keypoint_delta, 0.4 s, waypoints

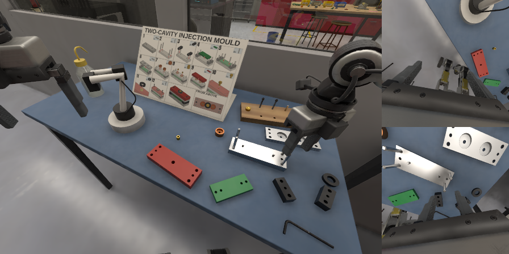R 270 308 229, 2 100 -7, 97 -1 24, 47. L -269 182 211, 0 100 0, 97 0 26, 110. Base. Camera 1252, 0 71 70, 100 0 0

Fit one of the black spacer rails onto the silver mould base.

R478541463499492464502494447 L500500500 B500500500
